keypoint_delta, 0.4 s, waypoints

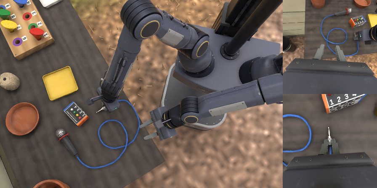R -170 1024 210, -26 95 -16, -54 0 84, 12. L 12 883 82, -65 72 -24, -35 0 94, 36. Camera 1039, 0 97 26, 100 0 0

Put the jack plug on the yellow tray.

R495489503493500512506500493 L500500500
